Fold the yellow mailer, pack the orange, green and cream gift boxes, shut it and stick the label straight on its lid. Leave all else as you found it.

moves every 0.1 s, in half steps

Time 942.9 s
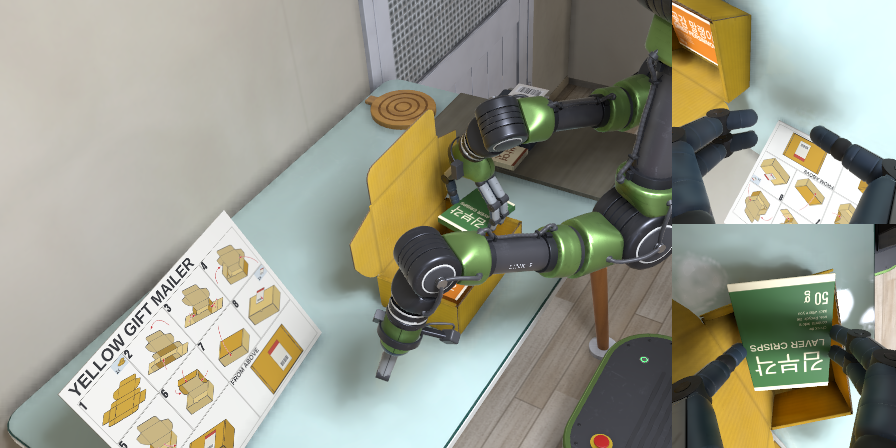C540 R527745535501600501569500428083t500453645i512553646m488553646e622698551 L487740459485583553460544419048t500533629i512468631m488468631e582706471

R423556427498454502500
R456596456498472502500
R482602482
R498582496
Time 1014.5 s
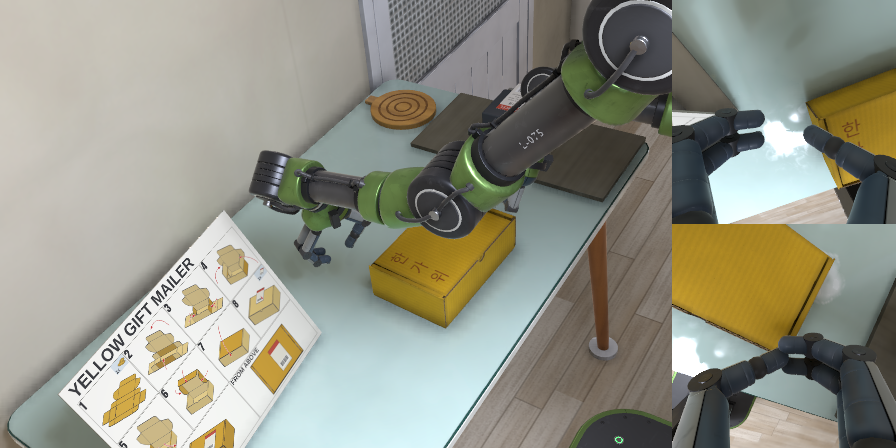C540 R544743539470592525512477597000t500495629i512504631m488504631e641686505 L463744514502600504591497540034t500526630i512475631m488475631e515666456

L469498473i500505500m500505500
L493498491494500503500t500495500i500505500m500505500
L502498498t500498499i500502500m500502500
Lt500494497i500505498m500504498
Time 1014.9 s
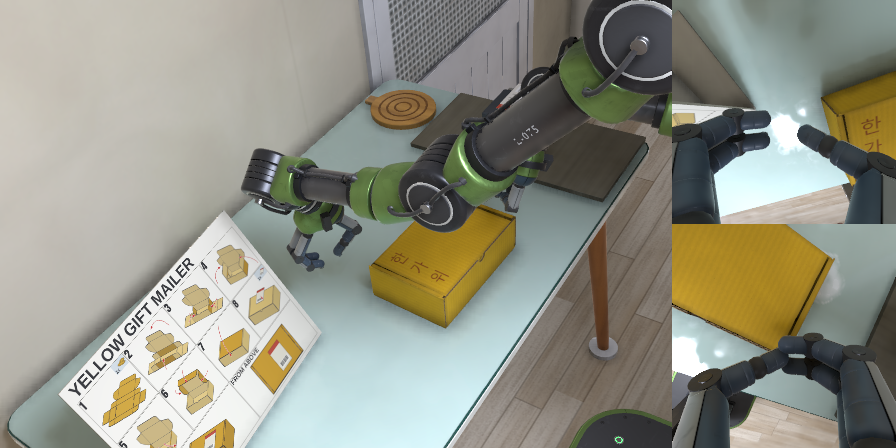C540 R544742539470592525512477597000t500495629i512504631m488504631e641686505 L461744512500600500592500540024t500521629i512480631m488480630e512664457

Lt500499500i500501500m500501500
Lt500497499i500503499m500503499
Lt500495498i500504499m500505499
Lt500499500i500501500m500501500
Lt500502502i500499501m500499501 B500494505
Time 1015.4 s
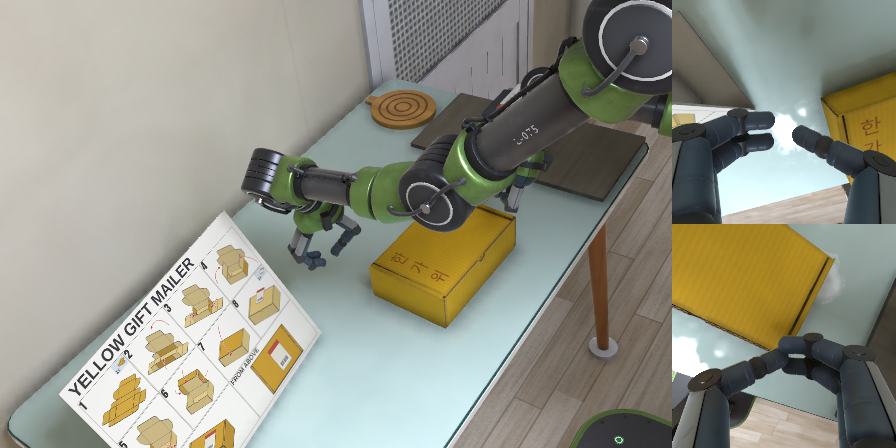C540 R543743539470592525512477597000t500495629i512504631m488504631e641686505 L461744512500600500592500540014t500515627i512484629m488484629e512664457

B499485513
B498473523
B498462531
B498452539
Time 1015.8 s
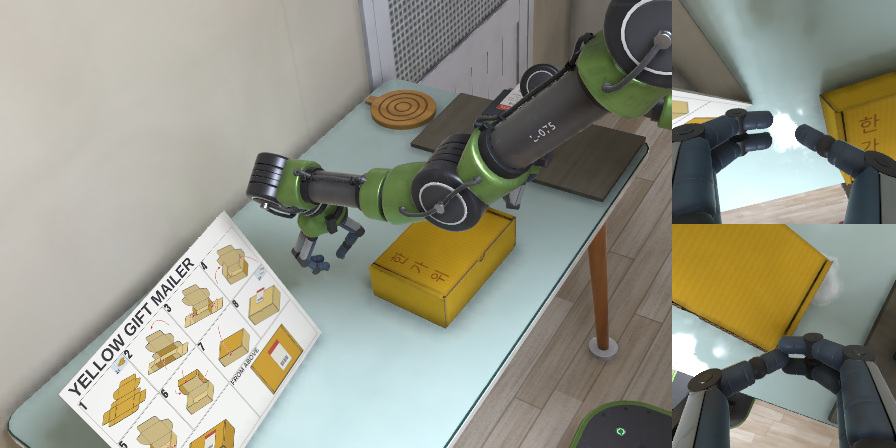C540 R544742542469592524506477597000t500495629i512504631m488504631e644686514 L463744510500600500589500546020t500519630i512482630m488482630e519664459

L506496503 B498445545
B499439551
B499435554
B499434556
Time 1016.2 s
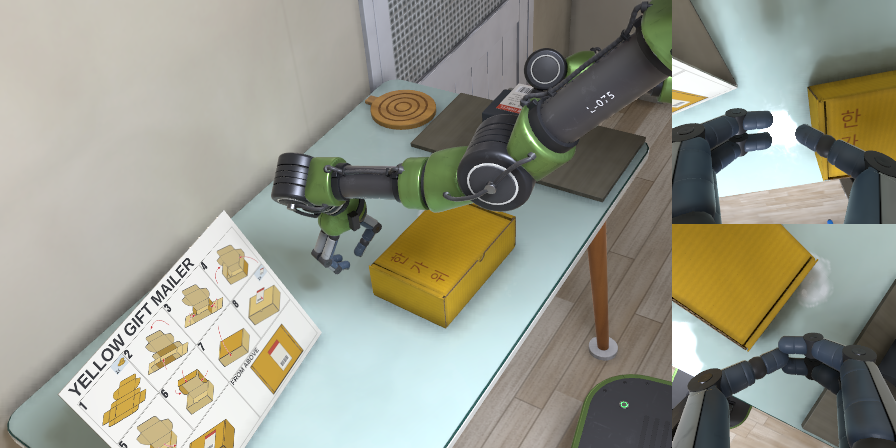C540 R548742552466592519493477597000t500495629i512504631m488504631e649686538 L472744509500600500582500558020t500519630i512482630m488482630e534664466

B499434556
B499435555
B498439551
B498445546
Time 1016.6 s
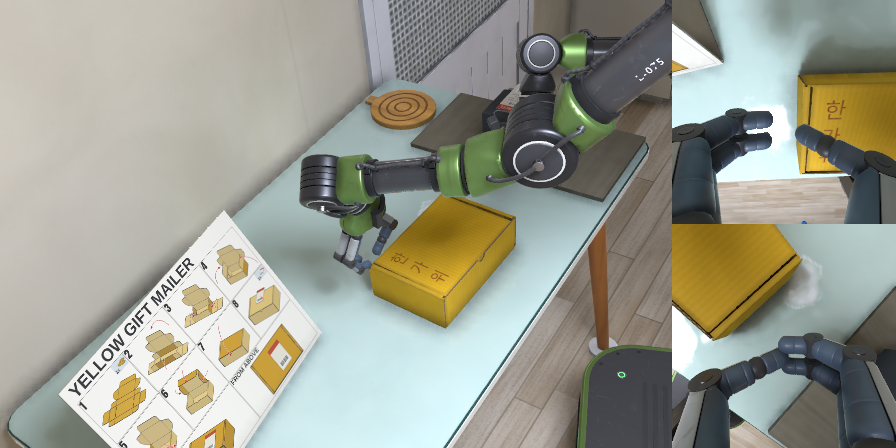C540 R549743563463592513477477595000t500495629i512504631m488504631e651686565 L481744509500600500571500570020t500519630i512482630m488482630e548664475

B498453539
B499463532
B499473523
B499484513
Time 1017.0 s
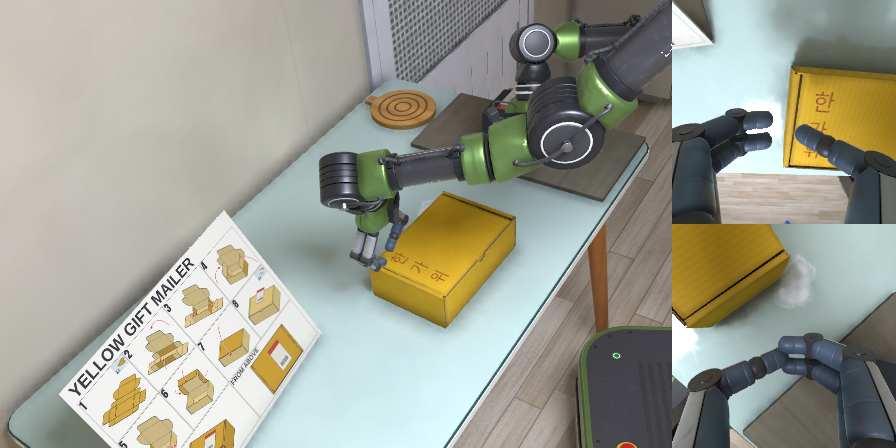C540 R549743570462592509468478592000t500495629i512504631m488504631e651686581 L486744509500600500564500576020t500519630i512482630m488482630e557664482

hold
hold
hold
hold
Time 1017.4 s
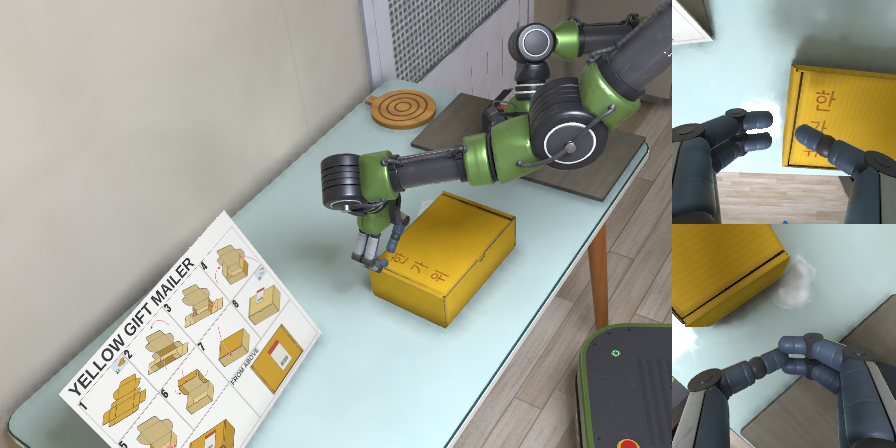C540 R549742570462592510468477592000t500495629i512504631m488504631e651686582 L486744509500600500564500577020t500519630i512482630m488482630e558664483

hold
hold
hold
hold
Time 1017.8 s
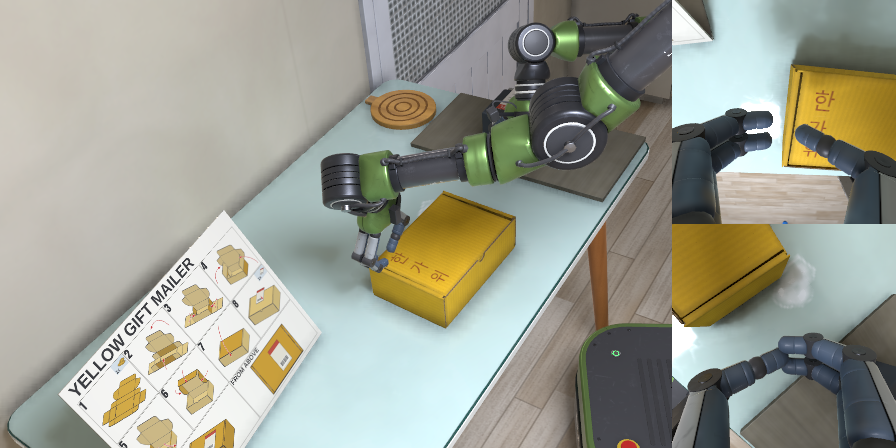C540 R549743570462592509468477592000t500495629i512504631m488504631e651686582 L486744509500600500564500577020t500519630i512482630m488482630e558664483

hold
hold
hold
hold
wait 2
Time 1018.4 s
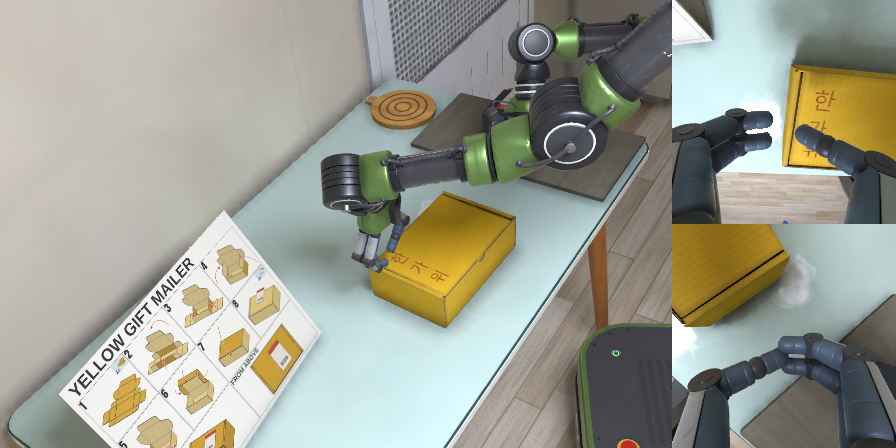C540 R549743570462592509468477592000t500495629i512504631m488504631e651686582 L486744509500600500564500577020t500519630i512482630m488482630e558664483

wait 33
Rt500497503i500504503m500504503
Rt500478516i500520514m500520514
Rt500451520i500544519m500544519
Rt500439514i500551515m500551515
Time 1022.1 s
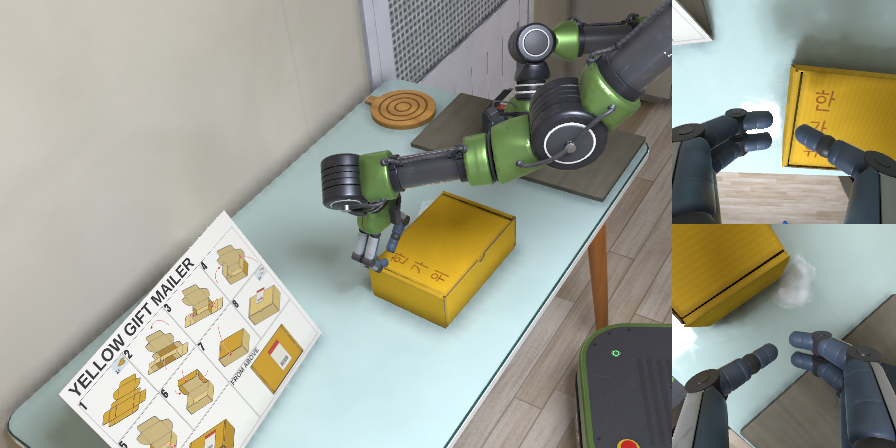C540 R549743570462592509468477592027t500477643i512521644m488521644e651686582 L486744509500600500564500577020t500519630i512482630m488482630e558664483

Rt500448502i500545505m500545505
Ri500530498m500530498
Ri500517497m500517497
Rt500496499i500512497m500512497
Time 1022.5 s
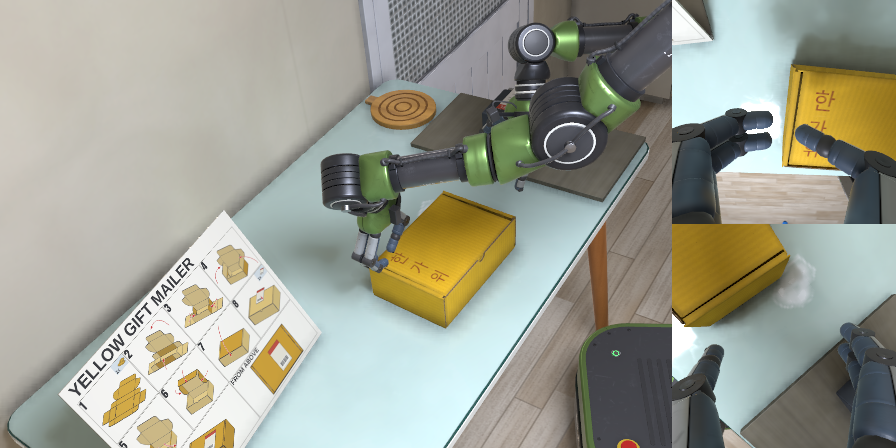C540 R549743570462592509468477592121t500427646i512565649m488565649e651686582 L486744509500600500564500577020t500519630i512482630m488482630e558664483

Rt500501500i500503498m500504498
R496500518503490508500t500503501i500500499m500500499
R486502542508476517500t500501500i500501499m500501499
R480502564510464523500t500504500i500497500m500496500
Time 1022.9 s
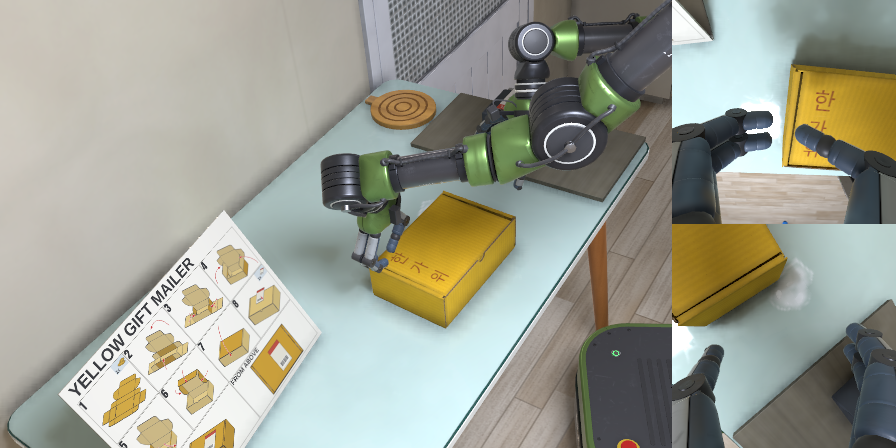C540 R548743572458590509464475590126t500427646i512570647m488571647e651686582 L486744509500600500564500577020t500519630i512482630m488482630e558664483

R479500574513460527500i500496500
R481496578513458527500t500504500
R486494580513458527500t500505499i500496499m500496499
R490490579512456525500i500496499
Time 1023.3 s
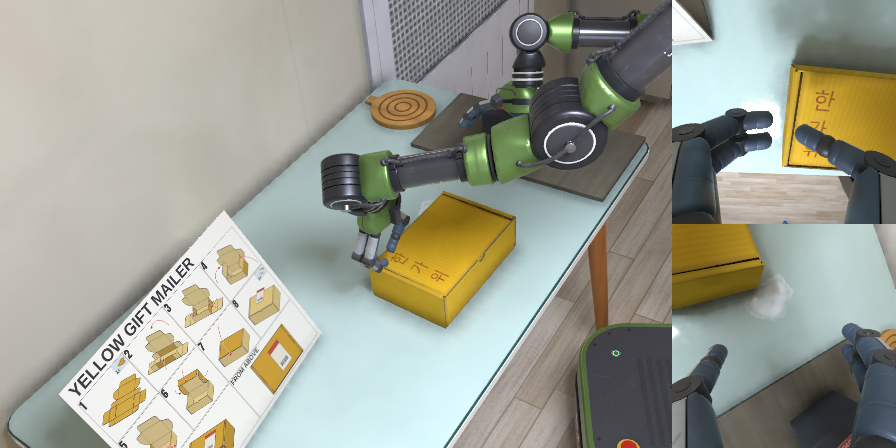C540 R544742584445583503450464579119t500431646i512566647m488567647e651686579 L486744509500600500564500577020t500519630i512482630m488482630e558664483

R494488579512456525500t500505500i500495500m500495500
R497486579512454525500t500505500i500495500m500495500
R500488580512454523500t500507500i500495500m500493500
R506488580512454523500t500507500i500495500m500495500
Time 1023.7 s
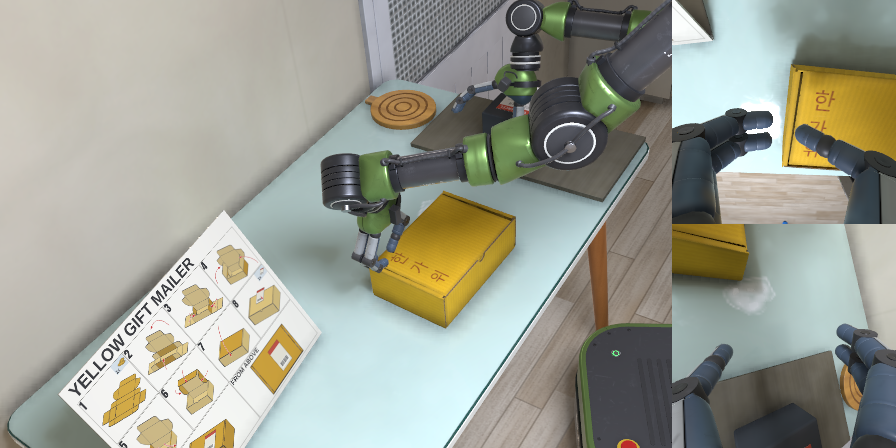C540 R542740599432573490436449558105t500438646i512560647m488560647e647687578 L486744509500600500564500577020t500519630i512482630m488482630e558664483

R512488579510454521500t500506500i500494500m500494500
R518488579508454521500t500505500i500495500m500495500
R522490580508454521500t500507500i500493500m500494500
R526492580508454523500t500505500m500495500
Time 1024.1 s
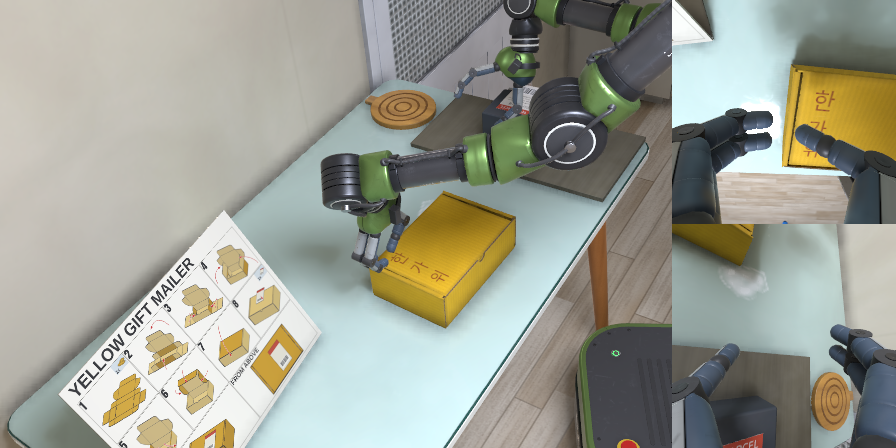C540 R544738612428565474431438537091t500446645i512554646m488554647e640687580 L486744509500600500564500577020t500519630i512482630m488482630e558664483

R530494580508454521500t500506500i500493500m500494500
R536496577506454522500t500505500m500490500
R541496576506454522500t500507500i500493500m500494500
R545500574504454522500m500495500
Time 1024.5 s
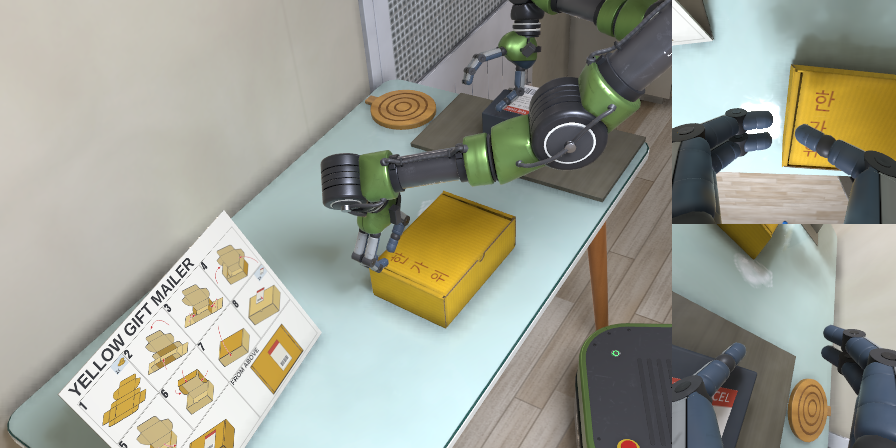C540 R550737626430556456433428515077t500452645i512547646m488545647e633687587 L486744509500600500564500577020t500519630i512482630m488482630e558664483

R549502574504454522500t500506500i500493500m500495500
R553506569504454522500t500505500m500495500
R557510567504456524500t500506500i500494500m500494500
R558514565504456524500t500505500i500495500m500495500
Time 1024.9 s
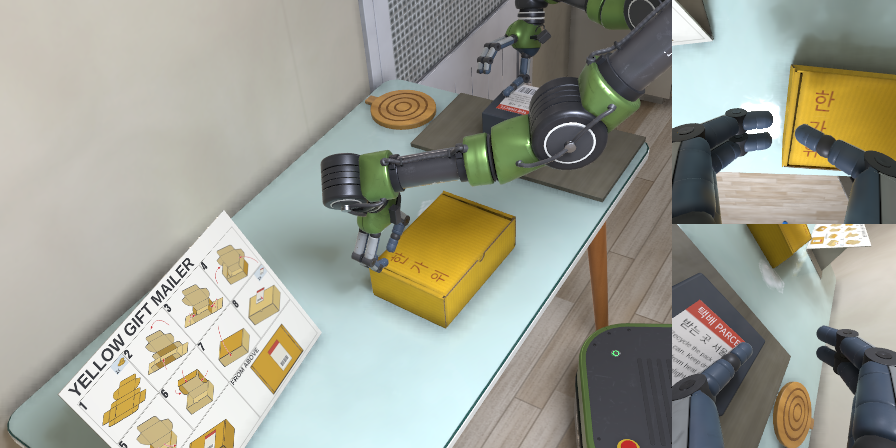C540 R558738638437548439442419497065t500459645i512540646m488541647e628685598 L486744509500600500564500577020t500519630i512482630m488482630e558664483

R560514563502458524500t500506500i500494500m500494500
R562516560502458522500t500505500i500495500m500495500
R564518556502460522500t500506500i500494500m500494500
R565522554502462522500t500505500i500495500m500495500
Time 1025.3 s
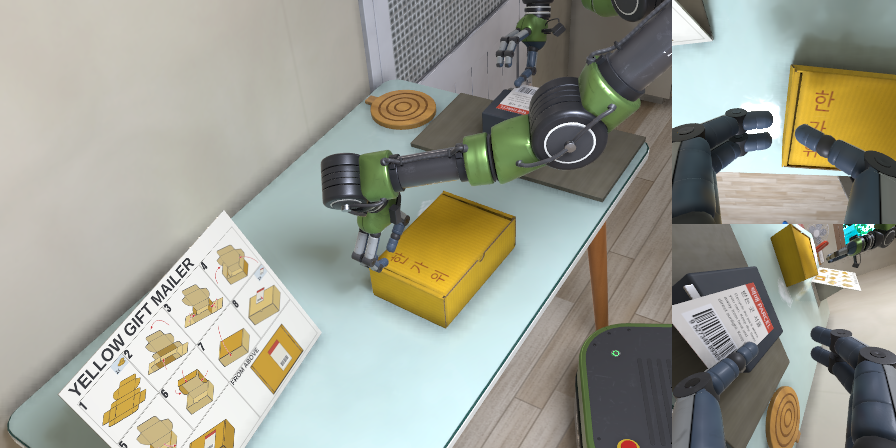C540 R569741648448540425456412483053t500465646i512534647m488535647e625682611 L486744509500600500564500577020t500519630i512482630m488482630e558664483

R565522552502462524500t500506500i500494500m500494500
R567524550502462524500t500505500i500495500m500495500
R567524548504464524500t500505500i500494500m500494500
R569526546504466524500t500505500i500495500m500495500
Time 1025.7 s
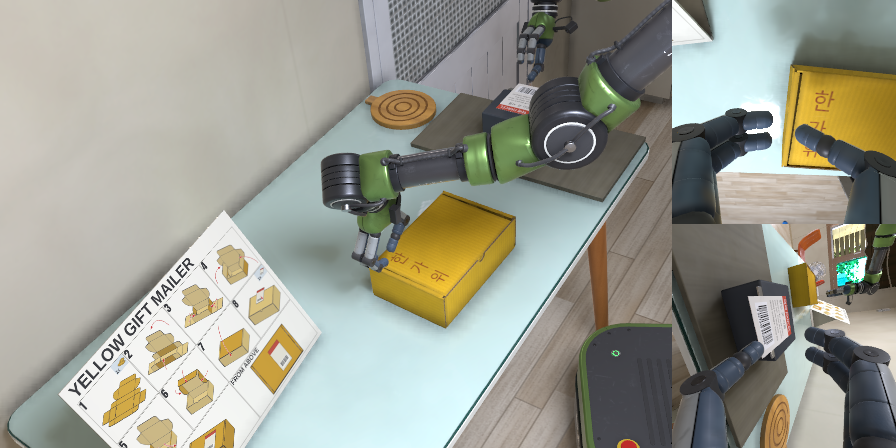C540 R579745656458534416472407476042t500470646i512529647m488529647e623676625 L486744509500600500564500577020t500519630i512482630m488482630e558664483

R566526544504466524500t500505500i500495500m500495500
R553518531504472520500t500505500i500495500m500495500
R532508517t500503500i500498500m500498500
R514502503t500509497i500494498m500493498
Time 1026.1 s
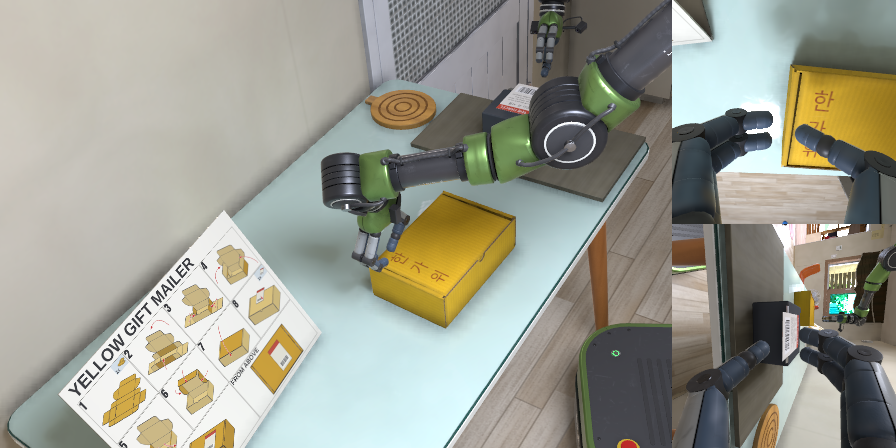C540 R590749664471530409491405471030t500477646i512523647m488523647e622666640 L487744509500600500564500577020t500519630i512482630m488482630e558664483

Rt500501500i500499500m500499500
Rt500505498i500496499m500496499
Rt500497501i500502501m500502501
Ri500500501m500500501
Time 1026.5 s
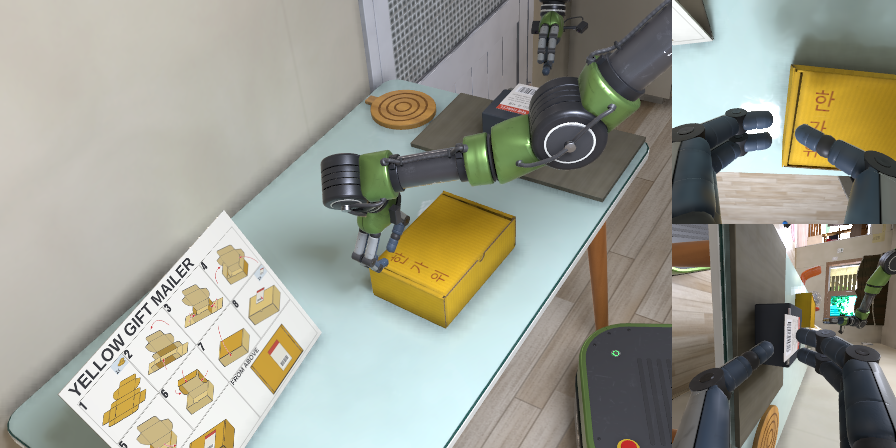C540 R590749664471531409491405470023t500481644i512520646m488520646e623666640 L486744509500600500564500577020t500519630i512482630m488482630e558664483

hold
R501496494
hold
hold
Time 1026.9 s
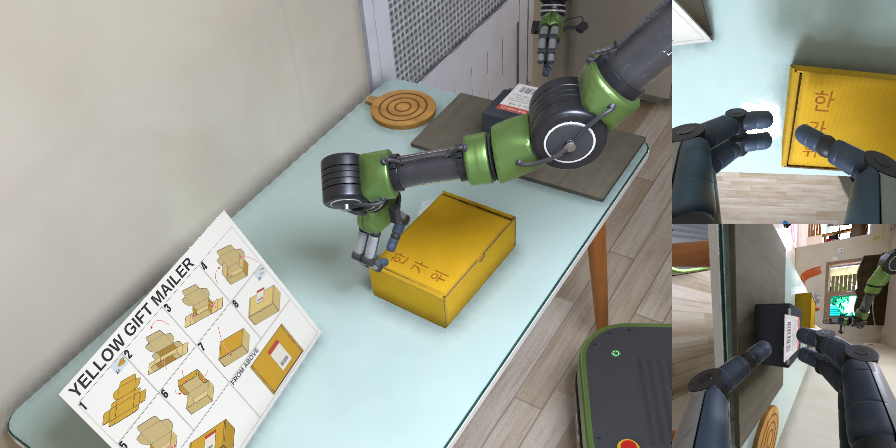C540 R590749663471531409491405470026t500478645i512521647m488521647e623667639 L486744509500600500564500577020t500519630i512482630m488482630e558664483

hold
hold
hold
R490508483i500499499m500499499
R479518470t500503499i500496499m500496499
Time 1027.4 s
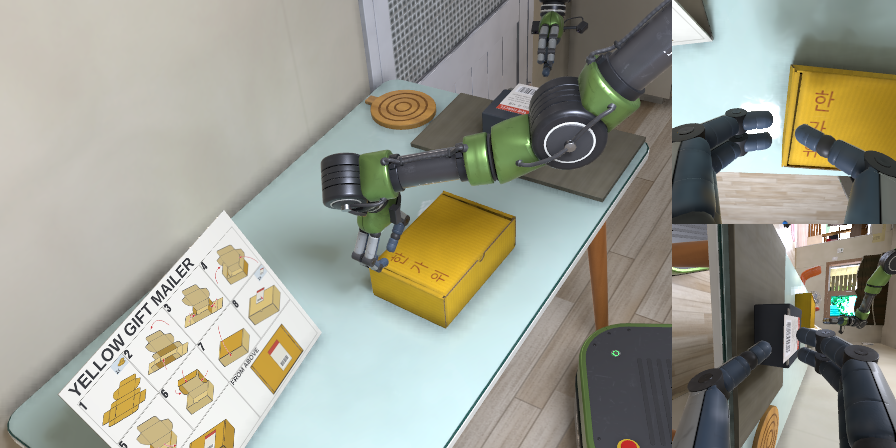C540 R590749663471531409491405470026t500478645i512521647m488521647e623667639 L486744509500600500564500577020t500519630i512482630m488482630e558664483

R468526457t500502501i500498500m500498500
R466526455t500503500i500498500m500497500
R465518453t500501501m500500501
R467510453500500500500t500503499i500497499m500497499
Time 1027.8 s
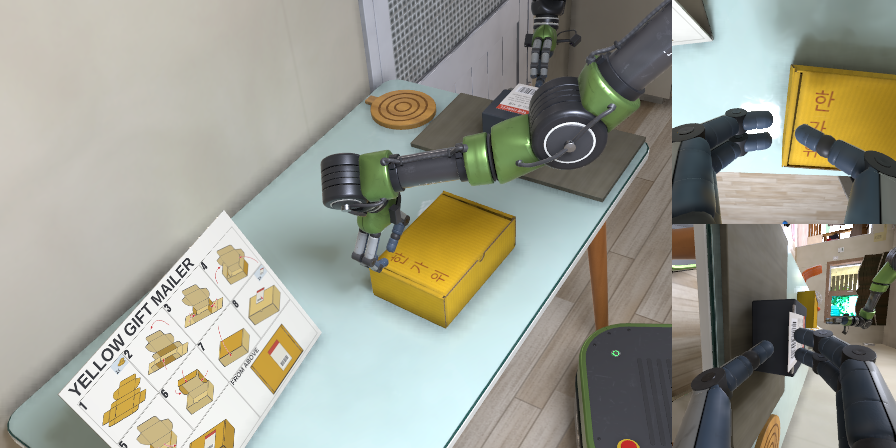C540 R584754656471531409491405470021t500481645i512518646m488518647e620670634 L486744509500600500564500577020t500519630i512482630m488482630e558664483

R472502460t500501500i500499500m500501500
R479498468t500500501m500501500
R490498479t500499501i500501501m500501501
Rt500499500
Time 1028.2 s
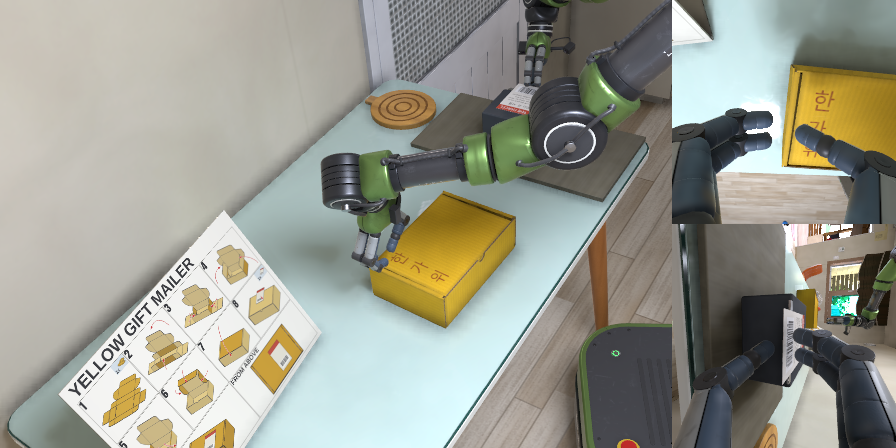C540 R580754650472531409491405470020t500481646i512518646m488518647e620674627 L486744509500600500564500577020t500519630i512482630m488482630e558664483

hold
Rt500505500i500496500m500495500
Rt500505500i500494500m500494500
Rt500505500m500494500
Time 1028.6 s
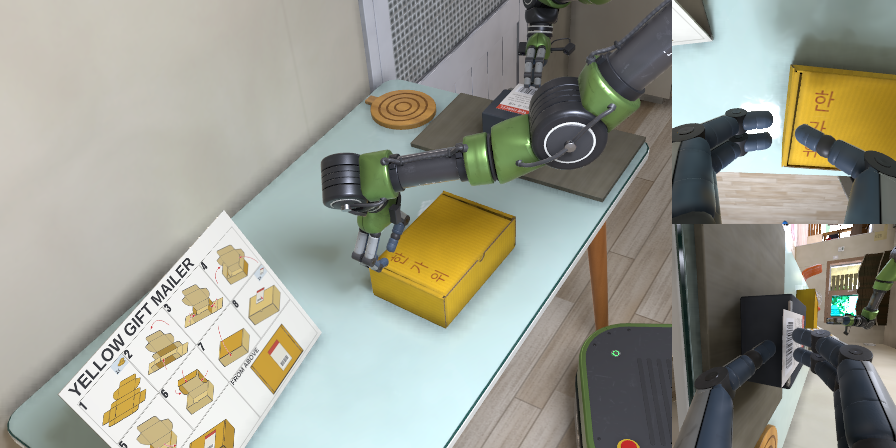C540 R580755650471531409491405471015t500484646i512516647m488515647e620674627 L486744509500600500564500577020t500519630i512482630m488482630e558664483

Rt500506500i500494500m500494500
Rt500505500i500494500m500494500
Rt500505500i500494500m500494500
Rt500505500i500494500m500494500
